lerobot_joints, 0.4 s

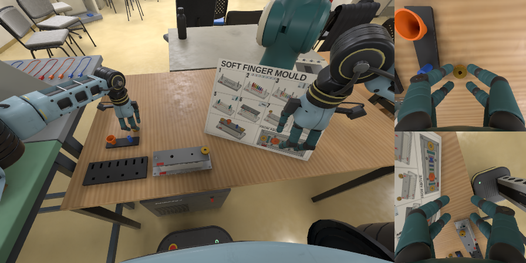R joints 93 83 -73 135 -75 104 73, 327 -285 206, 0 0 -100, -95 32 0, 36, tips 19 -26 131, 19 26 131, -19 26 131, -19 -26 131. L joints 87 31 -99 66 -88 79 35, 581 207 38, 0 0 -100, 100 -1 0, 23, tips 19 19 131, 19 -20 131, -19 -20 131, -19 19 131. Torso joints 597. Base. Camera 127 -10 540, 60 -8 -79, -13 -99 0
{"right_j1.pos": 93.2, "right_j2.pos": 83.2, "right_j3.pos": -72.7, "right_j4.pos": 135.3, "right_j5.pos": -75.2, "right_j6.pos": 103.8, "right_j7.pos": 72.8, "right_grip.pos": 32, "right_thumb_x.pos": 18.7, "right_thumb_y.pos": -26.1, "right_thumb_z.pos": 131.0, "right_index_x.pos": 18.6, "right_index_y.pos": 26.0, "right_index_z.pos": 130.9, "right_middle_x.pos": -18.6, "right_middle_y.pos": 26.4, "right_middle_z.pos": 131.3, "right_ring_x.pos": -18.6, "right_ring_y.pos": -26.3, "right_ring_z.pos": 130.8, "left_j1.pos": 86.8, "left_j2.pos": 31.4, "left_j3.pos": -99.2, "left_j4.pos": 66.3, "left_j5.pos": -88.2, "left_j6.pos": 78.9, "left_j7.pos": 34.6, "left_grip.pos": 20, "left_thumb_x.pos": 18.6, "left_thumb_y.pos": 19.1, "left_thumb_z.pos": 131.1, "left_index_x.pos": 18.6, "left_index_y.pos": -19.6, "left_index_z.pos": 130.9, "left_middle_x.pos": -18.6, "left_middle_y.pos": -19.5, "left_middle_z.pos": 131.2, "left_ring_x.pos": -18.6, "left_ring_y.pos": 18.9, "left_ring_z.pos": 130.9, "t1.pos": 597.3, "forward.pos": 0.0, "left.pos": 0.0, "turn_left.pos": 0.0}

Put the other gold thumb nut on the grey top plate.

{"right_j1.pos": 93.2, "right_j2.pos": 83.2, "right_j3.pos": -72.7, "right_j4.pos": 135.3, "right_j5.pos": -75.2, "right_j6.pos": 103.8, "right_j7.pos": 72.8, "right_grip.pos": 32, "right_thumb_x.pos": 18.7, "right_thumb_y.pos": -26.1, "right_thumb_z.pos": 131.0, "right_index_x.pos": 18.6, "right_index_y.pos": 26.4, "right_index_z.pos": 130.8, "right_middle_x.pos": -18.6, "right_middle_y.pos": 26.4, "right_middle_z.pos": 131.2, "right_ring_x.pos": -18.6, "right_ring_y.pos": -26.3, "right_ring_z.pos": 130.7, "left_j1.pos": 84.7, "left_j2.pos": 30.8, "left_j3.pos": -99.8, "left_j4.pos": 65.2, "left_j5.pos": -89.0, "left_j6.pos": 76.5, "left_j7.pos": 34.4, "left_grip.pos": 20, "left_thumb_x.pos": 18.6, "left_thumb_y.pos": 19.3, "left_thumb_z.pos": 131.2, "left_index_x.pos": 18.6, "left_index_y.pos": -19.1, "left_index_z.pos": 130.9, "left_middle_x.pos": -18.6, "left_middle_y.pos": -19.9, "left_middle_z.pos": 130.9, "left_ring_x.pos": -18.6, "left_ring_y.pos": 19.2, "left_ring_z.pos": 131.0, "t1.pos": 597.4, "forward.pos": 0.0, "left.pos": 0.1, "turn_left.pos": 0.0}
